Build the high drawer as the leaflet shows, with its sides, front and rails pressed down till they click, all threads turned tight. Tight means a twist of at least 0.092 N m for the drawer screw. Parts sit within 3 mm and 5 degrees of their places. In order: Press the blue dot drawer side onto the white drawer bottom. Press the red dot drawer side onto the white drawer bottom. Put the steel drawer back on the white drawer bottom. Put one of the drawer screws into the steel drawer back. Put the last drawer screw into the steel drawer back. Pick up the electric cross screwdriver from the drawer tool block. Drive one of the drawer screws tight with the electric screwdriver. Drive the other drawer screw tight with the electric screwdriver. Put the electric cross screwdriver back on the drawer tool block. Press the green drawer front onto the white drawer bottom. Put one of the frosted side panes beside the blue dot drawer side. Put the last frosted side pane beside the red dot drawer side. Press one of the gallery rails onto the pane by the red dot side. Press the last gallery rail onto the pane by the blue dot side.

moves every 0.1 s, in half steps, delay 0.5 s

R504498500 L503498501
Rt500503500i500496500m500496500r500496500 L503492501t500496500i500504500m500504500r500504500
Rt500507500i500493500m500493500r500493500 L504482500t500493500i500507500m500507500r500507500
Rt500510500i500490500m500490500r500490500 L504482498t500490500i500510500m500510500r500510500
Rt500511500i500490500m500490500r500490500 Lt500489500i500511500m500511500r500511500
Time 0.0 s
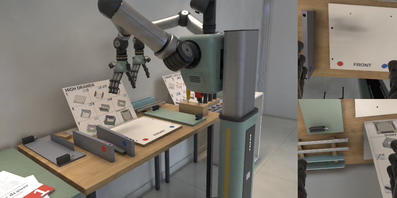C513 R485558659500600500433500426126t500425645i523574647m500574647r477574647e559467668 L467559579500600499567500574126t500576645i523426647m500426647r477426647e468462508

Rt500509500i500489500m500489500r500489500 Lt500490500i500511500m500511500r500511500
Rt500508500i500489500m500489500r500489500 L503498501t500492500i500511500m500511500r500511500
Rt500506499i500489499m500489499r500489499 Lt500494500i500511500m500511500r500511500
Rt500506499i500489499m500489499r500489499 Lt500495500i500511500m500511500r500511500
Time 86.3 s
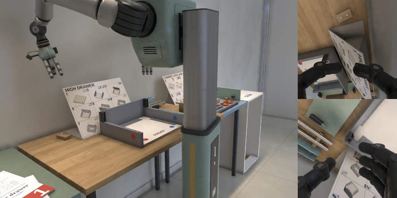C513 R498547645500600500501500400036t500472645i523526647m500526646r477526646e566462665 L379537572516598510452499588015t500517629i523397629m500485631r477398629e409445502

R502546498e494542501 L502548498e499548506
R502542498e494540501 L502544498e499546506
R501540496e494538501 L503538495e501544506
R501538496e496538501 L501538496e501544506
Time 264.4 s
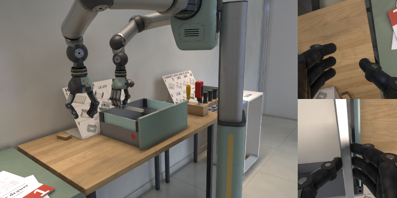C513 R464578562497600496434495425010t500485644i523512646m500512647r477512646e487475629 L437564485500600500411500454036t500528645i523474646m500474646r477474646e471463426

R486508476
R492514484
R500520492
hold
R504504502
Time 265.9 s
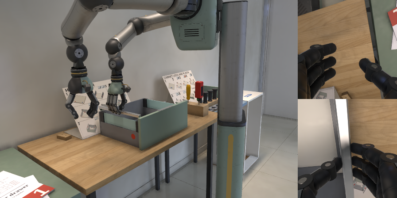C513 R460583556498600497434496425010t500485644i523512646m500512647r477512646e485478621 L437564485500600500411500454036t500528645i523474646m500474646r477474646e471463426

R504498500
R506498498
R510498496
R510498496
R508498496
R508500496
R510500498
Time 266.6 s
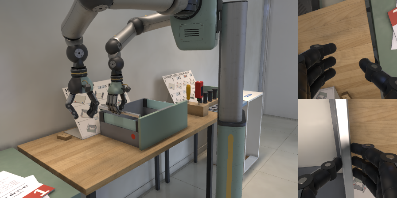C513 R460583556498600497434496425010t500485644i523512646m500512647r477512646e485478620 L437564485500600500411500454036t500528645i523474646m500474646r477474646e471463426

R502498502
hold
hold
hold
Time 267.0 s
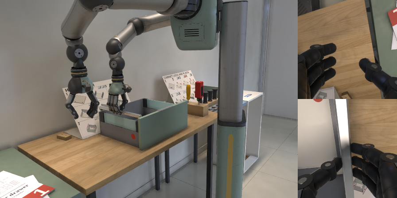C513 R462583555498600497434496425010t500485644i523512646m500512647r477512646e485479620 L437564485500600500411500454036t500528645i523474646m500474646r477474646e471463426

hold
hold
R504498502
R504500502
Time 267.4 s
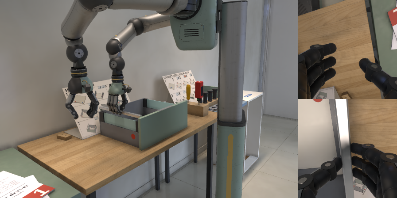C513 R462583555498600497434496425010t500485644i523512646m500512647r477512646e485479620 L437564485500600500411500454036t500528645i523474646m500474646r477474646e471463426

R504504504t500523489i500485493m500483492r500484492
R504506504
R502508504
R502508502
R502508500
R502508500
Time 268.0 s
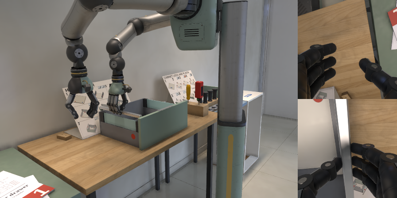C513 R462583555498600497434496425010t500485644i523512646m500512647r477512646e485479620 L437564485500600500411500454036t500528645i523474646m500474646r477474646e471463426

R502508502
R502510502
R502512502
R504516502m500485493r500486494
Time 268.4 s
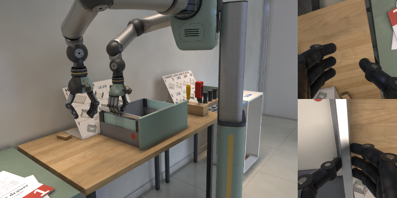C513 R462585555498600497434496425010t500484644i523512646m500512646r477512646e485480620 L437564485500600500411500454036t500528645i523474646m500474646r477474646e471463426

R504520502
R500500502500500500500t500526486i500486494m500486494r500487495
R502498502
hold
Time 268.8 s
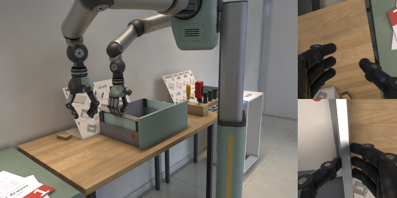C513 R462586555497600497434496425010t500484644i523512646m500511646r477511645e485481619 L438564485500600500411500454036t500528645i523474646m500474646r477474646e471463426

hold
hold
hold
hold
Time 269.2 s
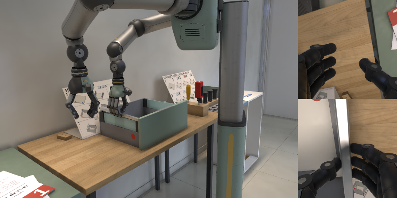C513 R462586555497600497434496425010t500484644i523512646m500512646r477511645e485481619 L437564485500600500411500454036t500528645i523474646m500474646r477474646e471463426

hold
hold
hold
hold
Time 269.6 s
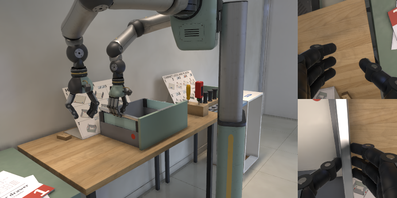C513 R462586555497600497434496425010t500484644i523512646m500512646r477512646e485481619 L437564485500600500411500454036t500528645i523474646m500474646r477474646e471463426

hold
R502500500500498500500
hold
hold
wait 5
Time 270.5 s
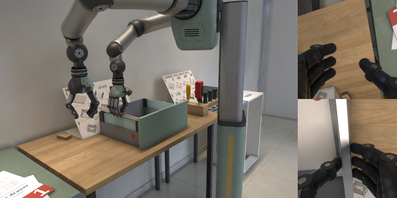C513 R461586555497600497435496424010t500484644i523512646m500512646r477512646e485481619 L437564485500600500411500454036t500528645i523474646m500474646r477474646e471463426

R502500502
R502504502
R504506502
R504508502
R502510502t500525488m500484494r500485494
R502512502
R502516502
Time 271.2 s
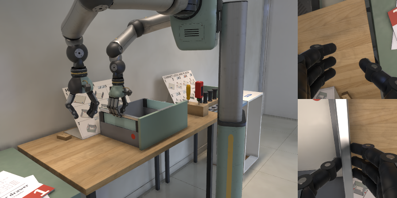C513 R461587555497600497435496424010t500484644i523512646m500512646r477512646e485482619 L437564485500600500411500454036t500528645i523474646m500474646r477474646e471463426

R504520502
R500498502t500526487m500485494r500486495
R502498502
hold
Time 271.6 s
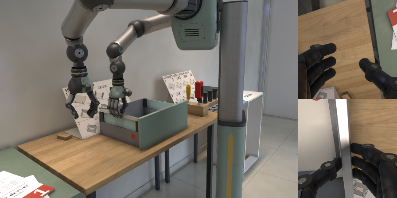C513 R461587555497600497435496424010t500485644i523512646m500512646r477512646e486482619 L438564485500600500411500454036t500528645i523474646m500474646r477474646e471463426

hold
hold
hold
Rt500525488i500486495m500486494
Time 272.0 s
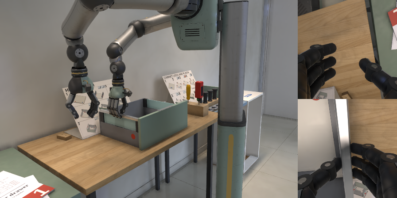C513 R461587555497600497435496424010t500484644i523512646m500512647r477512646e486482619 L437564485500600500411500454036t500528645i523474646m500474646r477474646e471463426

R504500502t500513495i500493498m500493498r500494498
Rt500499500i500500501m500500501r500500501
Ri500501500m500501500r500501500
R504500502
